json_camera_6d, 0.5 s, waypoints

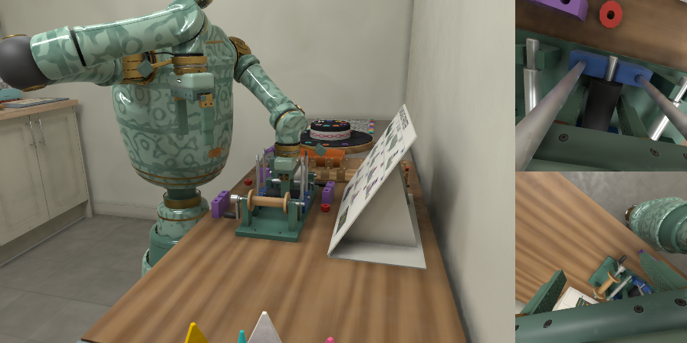R -127 -77 799, 3 95 30, -54 -24 80, 110. L 81 71 1059, 2 95 30, -27 30 -92, 47. Base. Camera 424, -3 -95 -30
{"right": {"position": [-0.127, -0.077, 0.799], "rotation": [-0.839, 0.184, -0.513, -0.544, -0.237, 0.805], "gripper": 0.110}, "left": {"position": [0.081, 0.071, 1.059], "rotation": [0.963, 0.060, -0.262, -0.268, 0.296, -0.917], "gripper": 0.047}, "base": [0.000, 0.000, 0.000]}

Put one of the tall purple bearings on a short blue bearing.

{"right": {"position": [-0.127, -0.077, 0.798], "rotation": [-0.839, 0.185, -0.513, -0.544, -0.236, 0.805], "gripper": 0.110}, "left": {"position": [0.079, 0.040, 1.049], "rotation": [0.963, 0.060, -0.261, -0.267, 0.296, -0.917], "gripper": 0.047}, "base": [0.000, 0.000, 0.000]}
